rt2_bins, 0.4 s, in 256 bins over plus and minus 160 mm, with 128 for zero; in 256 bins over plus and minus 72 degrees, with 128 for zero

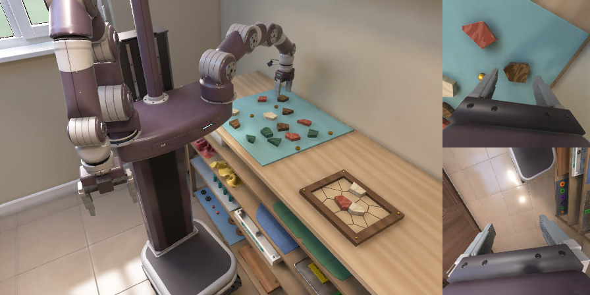R 246 -301 1068, 0 0 -100, 26 96 0, 94. L -89 719 916, 0 0 -100, -3 100 0, 74. Base. Camera 847 -403 1645, -64 48 -60, 62 79 -2

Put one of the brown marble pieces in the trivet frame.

0 128 128 128 128 128 128 0 130 128 128 128 128 128 54 128 128 128
